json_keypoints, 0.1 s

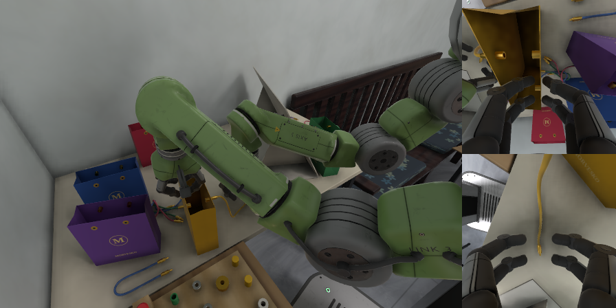R 414 122 25, 0 0 -100, 94 34 0, 36, tips 19 -25 130, 18 27 130, -18 27 130, -18 -27 130. L 481 275 140, 31 -15 -94, 42 91 0, 11, tips 19 12 146, 18 -15 146, -18 -14 147, -18 13 146. Base. Camera 121 450 509, 59 -55 -59, -69 -72 -2
{"right": {"points": [413.9, 121.7, 144.7, 387.8, 112.0, 24.7, 440.0, 131.2, 24.7], "thumb": [18.5, -25.1, 130.5], "index": [18.4, 26.5, 130.5], "middle": [-18.4, 26.8, 130.3], "ring": [-18.4, -26.8, 130.4]}, "left": {"points": [444.0, 292.6, 252.9, 487.6, 289.3, 140.0, 474.5, 261.1, 140.1], "thumb": [18.5, 12.4, 146.2], "index": [18.4, -14.5, 146.4], "middle": [-18.4, -13.9, 146.5], "ring": [-18.4, 12.8, 146.2]}, "base": [0.0, 0.0, 0.000]}

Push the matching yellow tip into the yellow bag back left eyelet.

{"right": {"points": [413.8, 122.8, 134.0, 390.5, 114.0, 14.0, 437.0, 131.3, 14.0], "thumb": [18.5, -23.7, 130.4], "index": [18.4, 21.5, 130.5], "middle": [-18.4, 21.8, 130.3], "ring": [-18.4, -21.8, 130.4]}, "left": {"points": [444.1, 292.7, 252.8, 486.1, 286.2, 140.0, 476.0, 264.3, 140.1], "thumb": [18.5, 8.4, 146.2], "index": [18.4, -10.5, 146.4], "middle": [-18.4, -8.9, 146.5], "ring": [-18.4, 8.8, 146.2]}, "base": [-0.1, 0.1, 0.000]}
